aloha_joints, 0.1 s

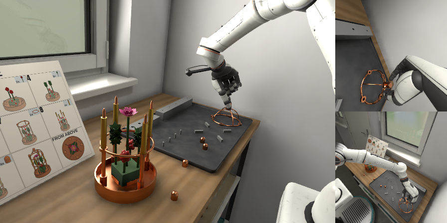R joints 38 37 85 -74 64 42, 472 -537 92, -48 -13 -87, 25 -97 0, 20, tips 22 37 177, 22 96 178, 9 62 105, -14 57 94, -30 55 85. Torso joints 466. Base. Camera 228 486 412, 44 -82 -36, -86 -50 11
[0.666, 0.647, 1.484, -1.285, 1.125, 0.740, 0.15, 0.022, 0.037, 0.177, 0.022, 0.096, 0.178, 0.009, 0.062, 0.105, -0.014, 0.057, 0.094, -0.030, 0.055, 0.085, 0.466, 0.000, 0.000, 0.000]

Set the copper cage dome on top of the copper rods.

[0.667, 0.646, 1.485, -1.284, 1.125, 0.740, 0.13, 0.022, 0.040, 0.177, 0.022, 0.092, 0.178, 0.009, 0.061, 0.106, -0.014, 0.057, 0.094, -0.030, 0.056, 0.084, 0.466, 0.000, 0.000, 0.000]
